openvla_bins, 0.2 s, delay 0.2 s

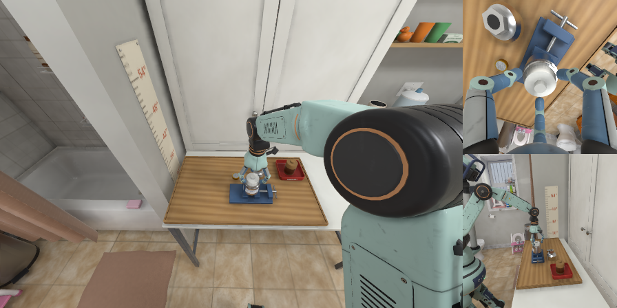R 93 97 660, 0 72 70, -6 70 -72, 65, tips 0 -41 146, 34 20 146, -36 20 147. Base. Camera 1533, 0 -73 -69

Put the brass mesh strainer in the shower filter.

124 110 118 128 128 128 152 128 128 128 127 127 128 129 128 128 128 128 128
